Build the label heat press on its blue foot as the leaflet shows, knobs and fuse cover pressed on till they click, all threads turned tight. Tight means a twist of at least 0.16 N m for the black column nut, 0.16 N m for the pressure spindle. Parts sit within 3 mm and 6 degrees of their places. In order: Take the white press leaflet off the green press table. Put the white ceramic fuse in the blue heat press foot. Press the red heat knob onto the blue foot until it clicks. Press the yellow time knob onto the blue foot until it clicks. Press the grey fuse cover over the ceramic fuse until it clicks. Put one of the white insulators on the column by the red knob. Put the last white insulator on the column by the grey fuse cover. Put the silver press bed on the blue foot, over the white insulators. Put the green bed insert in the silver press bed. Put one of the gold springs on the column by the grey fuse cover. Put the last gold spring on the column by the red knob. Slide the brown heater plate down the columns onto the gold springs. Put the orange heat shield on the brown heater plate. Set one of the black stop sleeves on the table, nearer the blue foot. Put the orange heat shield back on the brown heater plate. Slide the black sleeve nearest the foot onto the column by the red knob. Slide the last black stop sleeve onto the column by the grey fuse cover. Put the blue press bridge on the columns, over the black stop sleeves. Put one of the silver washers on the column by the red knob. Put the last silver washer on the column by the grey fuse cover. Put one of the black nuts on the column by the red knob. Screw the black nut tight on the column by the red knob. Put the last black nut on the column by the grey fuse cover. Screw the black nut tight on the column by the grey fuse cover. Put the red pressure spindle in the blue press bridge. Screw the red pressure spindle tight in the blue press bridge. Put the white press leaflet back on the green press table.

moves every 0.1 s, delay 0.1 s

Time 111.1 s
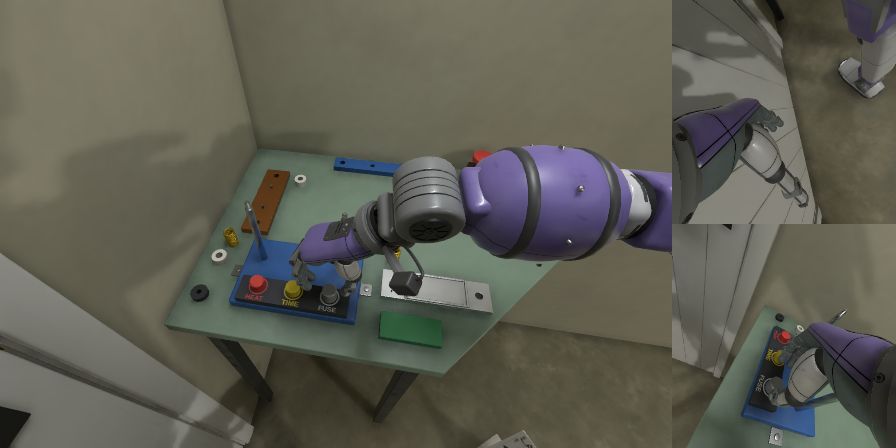C550 R497607307498600497405499530043t515518624i524576625m506576625r490540566e595555294 L428727178500576436527438426096t515512623i521394624m504394625r487393622e444602182 E484550

Rt500497500i499504501m500495498
Rt500488501i497514502m499480487
Rt500478500i495522500m499473471
Rt500474499i494523498m500475456
Rt500481498i494516497m501487468
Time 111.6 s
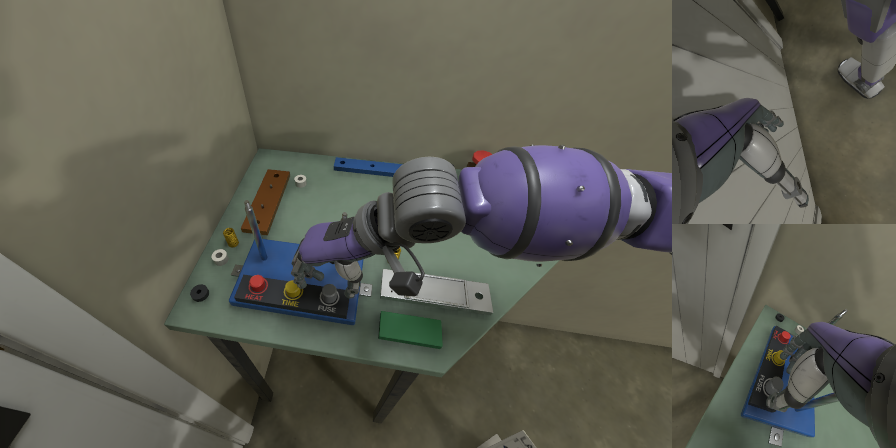C550 R497607307498600497405499530051t515507625i521590627m505556611r490540566e595555294 L428727178500576436527438426096t515512623i521394624m504394625r487393622e444602182 E484550

hold
Rm500499494
Rm500500495
R499498499500501500500t500502501i500497501
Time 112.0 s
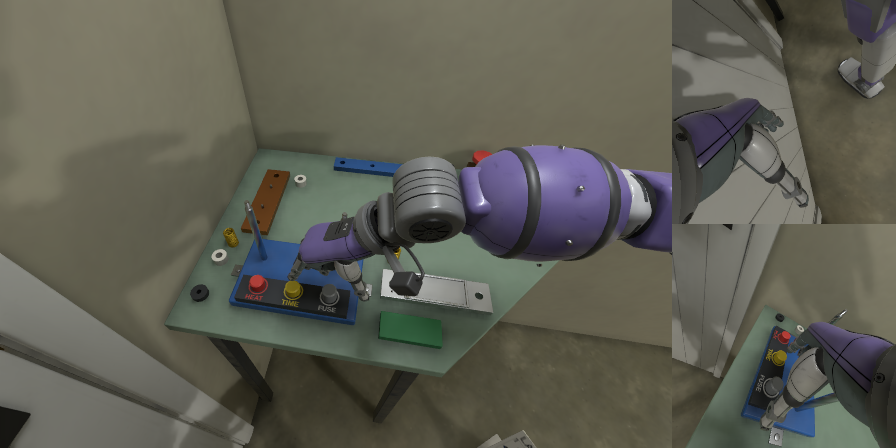C550 R497607307498600497405499530070t515488623i515604624m506543578r490540566e595555294 L428727178500576436527438426096t515512623i521394624m504394625r487393622e444602182 E484550

R492487495498508501500t500508501i500492501
R485475491496515501500t500513501i500488501
R482472491496518502500t500513501i500491500e483499513
R481473491496518502500i500495499
